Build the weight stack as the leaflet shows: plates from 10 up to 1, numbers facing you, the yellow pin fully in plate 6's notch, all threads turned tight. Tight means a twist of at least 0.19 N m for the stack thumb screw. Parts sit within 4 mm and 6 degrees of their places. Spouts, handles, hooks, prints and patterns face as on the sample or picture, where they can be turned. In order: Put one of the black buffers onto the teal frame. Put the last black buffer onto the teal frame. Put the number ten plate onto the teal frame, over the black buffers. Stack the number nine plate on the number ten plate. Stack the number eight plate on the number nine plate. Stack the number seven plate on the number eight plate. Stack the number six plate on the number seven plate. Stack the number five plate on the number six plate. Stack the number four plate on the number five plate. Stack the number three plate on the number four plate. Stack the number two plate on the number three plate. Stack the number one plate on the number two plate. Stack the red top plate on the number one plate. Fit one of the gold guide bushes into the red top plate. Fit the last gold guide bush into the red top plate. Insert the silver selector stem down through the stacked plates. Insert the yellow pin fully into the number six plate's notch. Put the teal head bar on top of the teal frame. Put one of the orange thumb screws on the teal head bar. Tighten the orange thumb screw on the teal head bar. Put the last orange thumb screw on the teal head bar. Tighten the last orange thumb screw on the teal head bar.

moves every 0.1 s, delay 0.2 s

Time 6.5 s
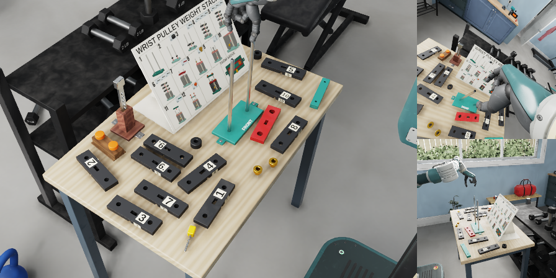C548 R515680498494600493425500566037t515511625i516581626m506544574r490540566l479539560e601637537

R470545485497506504500t500505500i500495500m500499500
R472546486497506505500t500497500i500505500m500500501r500500501
R474548488496507505500l500500501
R477549490495509506500t500498500
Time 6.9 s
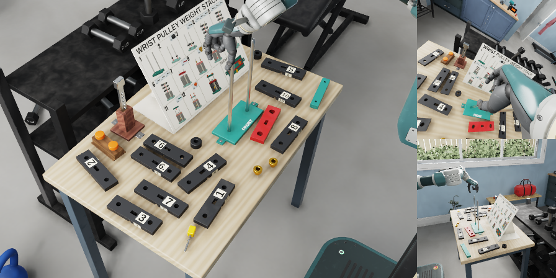C548 R502699492489599489430500571030t515515624i515576625m506543574r490540565l479539559e589648530

R481551492495510507500e487533486
R484553494495511508500e490534486
R489554497495512509500e495537488
R493556500495513509500e498541488
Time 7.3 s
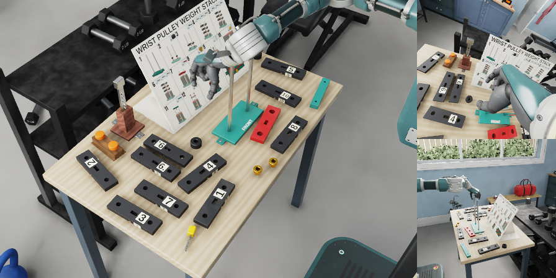C548 R492720488479596484439500579034t515513624i515580625m506544575r490540566l479539560e583662524

R498556504495514510500e503542490
R502554506495514511500e506541490
R505546506496512510500e508535492
R505535505497510508500e506527492
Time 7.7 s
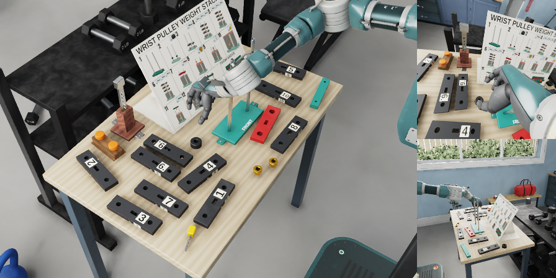C548 R488746489461590482458500591034t515513624i515580625m506544575r490540566l479539560e584680520

R503519502498506505500
R501506500
hold
hold
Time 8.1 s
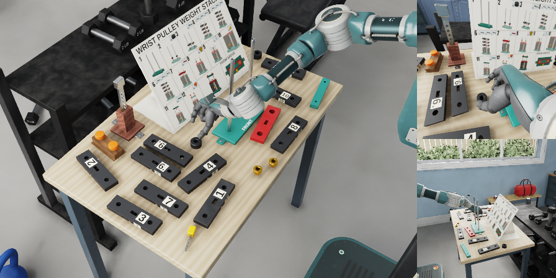C548 R489756491452586483466500594034t515513624i515580625m506544575r490540566l479539560e586687518

hold
hold
hold
R500499498
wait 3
